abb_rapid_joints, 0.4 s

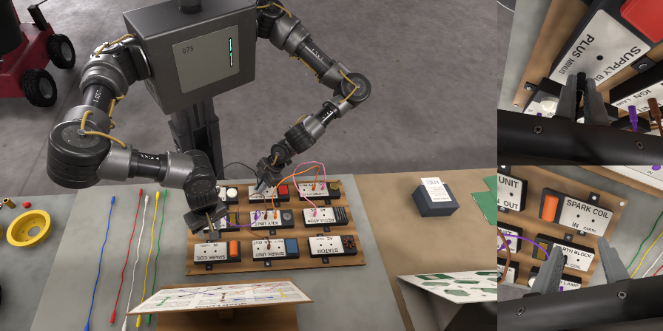R joints 102 29 -122 109 -62 2 -14, 492 -227 202, 0 0 -100, 3 -100 0, 44. L joints 68 23 -108 108 -45 -17 64, 378 33 67, -7 -43 -90, 99 -16 0, 11. Torso joints 905. Base. Camera 891 -348 1032, -52 34 -79, 55 84 0
T_ROB_R: MoveAbsJ [102.2,28.7,-122.3,108.7,-61.7,2.0,-14.1], vmax, fine, tool0;
T_ROB_R: g_MoveTo 43.7;
T_ROB_L: MoveAbsJ [68.4,22.6,-107.7,107.6,-44.7,-17.3,64.3], vmax, fine, tool0;
T_ROB_L: g_MoveTo 10.6;
Set_torso [905.2];
Set_base [0.0,0.0,0.0];

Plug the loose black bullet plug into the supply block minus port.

T_ROB_R: MoveAbsJ [102.1,28.7,-122.3,108.4,-61.7,2.2,-14.3], vmax, fine, tool0;
T_ROB_L: MoveAbsJ [67.5,22.6,-107.9,106.4,-43.7,-17.3,62.9], vmax, fine, tool0;
T_ROB_L: g_MoveTo 0.0;
